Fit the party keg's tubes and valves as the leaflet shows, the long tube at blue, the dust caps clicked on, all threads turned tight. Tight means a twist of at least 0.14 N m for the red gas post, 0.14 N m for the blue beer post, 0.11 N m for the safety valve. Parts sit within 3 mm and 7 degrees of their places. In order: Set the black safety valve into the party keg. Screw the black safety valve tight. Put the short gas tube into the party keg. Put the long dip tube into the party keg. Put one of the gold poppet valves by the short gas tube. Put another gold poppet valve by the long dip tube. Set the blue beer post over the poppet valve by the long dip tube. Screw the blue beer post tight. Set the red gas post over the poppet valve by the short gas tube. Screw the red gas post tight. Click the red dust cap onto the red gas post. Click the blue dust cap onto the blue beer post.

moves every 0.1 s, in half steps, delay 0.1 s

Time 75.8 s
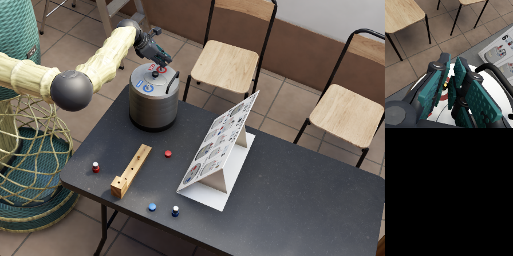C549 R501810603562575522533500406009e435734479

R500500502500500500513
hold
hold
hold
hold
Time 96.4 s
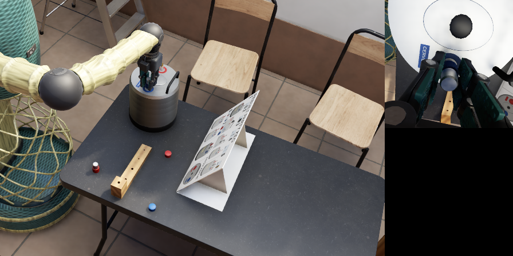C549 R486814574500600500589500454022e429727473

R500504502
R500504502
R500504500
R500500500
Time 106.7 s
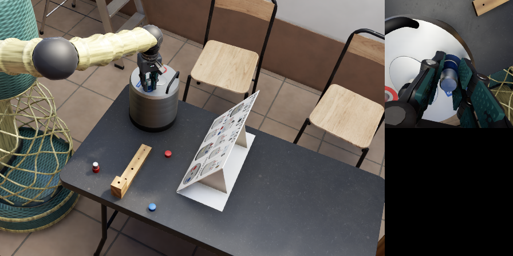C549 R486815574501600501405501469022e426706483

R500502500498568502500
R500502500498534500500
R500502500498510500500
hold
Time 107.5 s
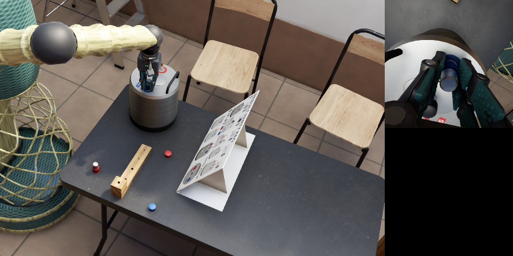C549 R486815574501600500402500519023e425700488

hold
R500500502500490500500
R500500500500464500500
R500500500500434500500
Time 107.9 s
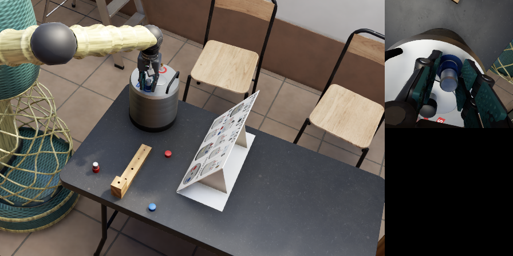C549 R486816574500600500401500516032e425700488

R500500500500412500500
R500500500500400500500
R500500500500396500500e510548469
R500500502500396500500
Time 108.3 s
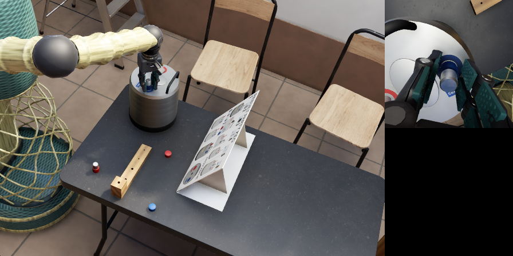C549 R486816574500600500411500455032e426708483

R500500500500396500500
R500500500500396500500
R498500502500398500500
R500500500500396500500
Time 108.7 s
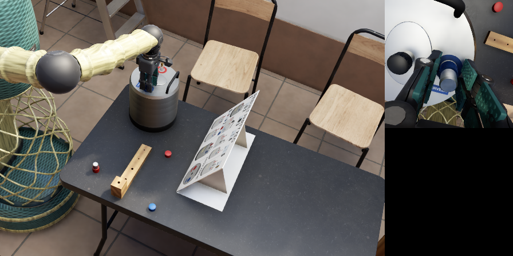C549 R486816574500600500471500404032e428717478

R500502500500398500500
R500500500502400500500
R500500502502400500500e502534483
R500500500500402500500
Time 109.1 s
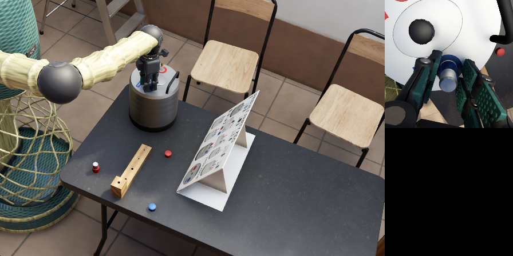C549 R486816574500600500548500412032e429723474

R500500500500400500500
R500500502500402500500
R498500502500400500500
R500500500500400500500e505530493
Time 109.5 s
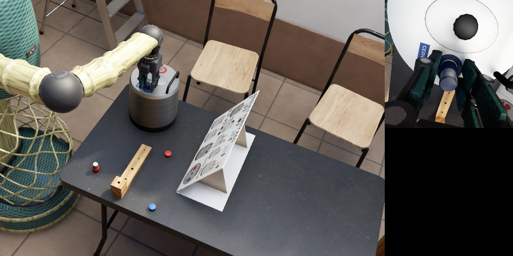C549 R486816574500600500595500469032e430729472

R500500500500402500500
R500500500500400500500
R500500500500400500500
R500500502500402500500
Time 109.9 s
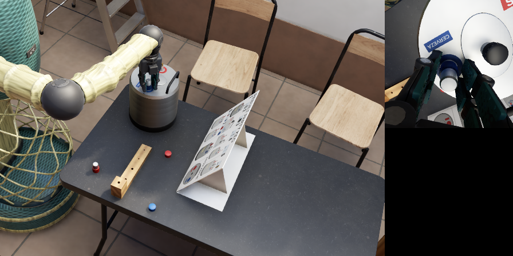C549 R486816574500600500589500545032e430735470

R500500502500400500500
R498500500500400500500e503524495
R498500500500400500500
R500500500500400500500
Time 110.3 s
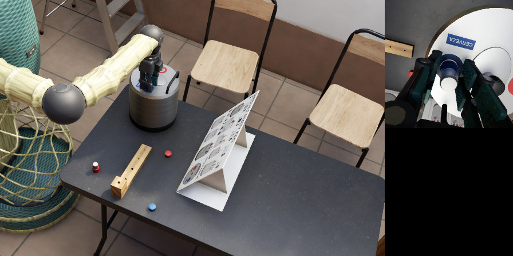C549 R486816574500600500534500594032e431739469

R500500500500406500500
R500500502500416500500
R500500502500438500500
R500500500500470500500
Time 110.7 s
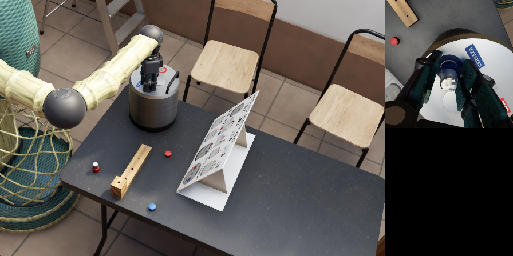C549 R486816574500600500464500593032e431742469

hold
hold
R500500502500502500468
hold
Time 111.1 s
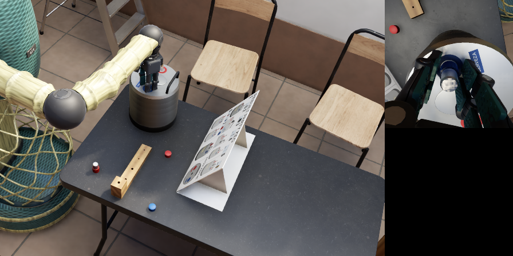C549 R486816574500600500452500588032e431742469

R500500500500500500500
hold
R498500500500514500500e500506498
R498500500500544500500
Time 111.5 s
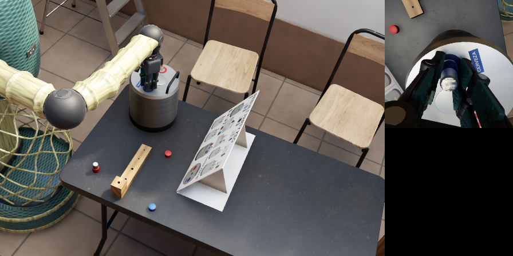C549 R486816574500600500452500588023e431742469

R498500500500570500500
R498500500500588500500
R498500500500598500500e498486502
R498500500500600500500
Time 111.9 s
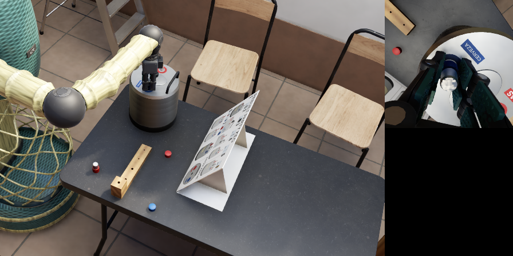C549 R486816574500600500499500600023e431740469

R498500500500600500500
R498500502500598500500
R498500502500600500500e499484506
R500500502500602500500
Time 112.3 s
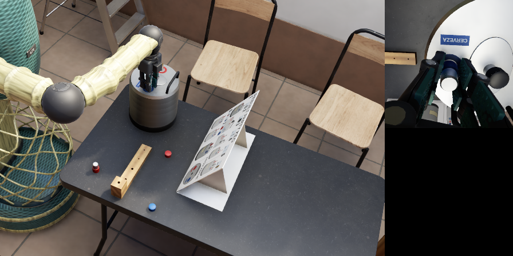C549 R486816574500600500568500573023e430736470

R500500502500600500500
R500500502500600500500
R500500502500600500500e499482506
R500500502500598500500
